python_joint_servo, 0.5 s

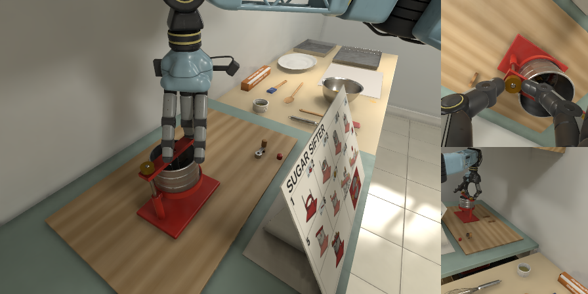R joints 59 85 95 104 -83 94 -71, 703 -98 211, 0 0 -100, -46 89 1, 23, tips 0 -26 176, 30 121 160, 0 20 178, -30 123 158. Torso joints 563. Camera 432 248 510, 38 -67 -64, -87 -50 1
arm.servo_j([1.022, 1.481, 1.664, 1.821, -1.455, 1.639, -1.242])
arm.gripper.move(0.023)
arm.move_thumb(0.000, -0.026, 0.176)
arm.move_index(0.030, 0.121, 0.160)
arm.move_middle(0.000, 0.020, 0.178)
arm.move_ring(-0.030, 0.123, 0.158)
torso.move(0.563)

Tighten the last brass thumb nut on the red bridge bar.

arm.servo_j([1.025, 1.452, 1.639, 1.822, -1.435, 1.605, -0.425])
arm.gripper.move(0.006)
arm.move_thumb(0.000, -0.013, 0.171)
arm.move_index(0.030, 0.106, 0.171)
arm.move_middle(0.000, 0.000, 0.170)
arm.move_ring(-0.030, 0.108, 0.169)
